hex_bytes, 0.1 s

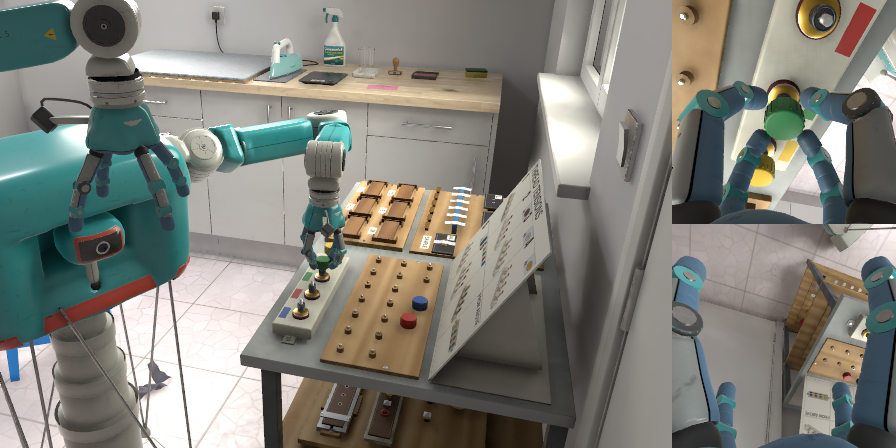R -245 293 679, 0 100 0, 67 0 75, 126, tips 0 -73 123, 72 0 123, 0 72 123, -72 0 123. L -18 580 1075, -2 100 0, -64 -1 -77, 37, tips 0 25 123, 25 0 123, 0 -25 123, -25 0 123. Base. Camera 1450, 1 42 91, 100 -2 0

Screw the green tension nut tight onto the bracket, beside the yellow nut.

8008008008008008000008008008008008008008008008008008008008007FF7FC8067FD568B5F800800800800800800800800800800800800800800800
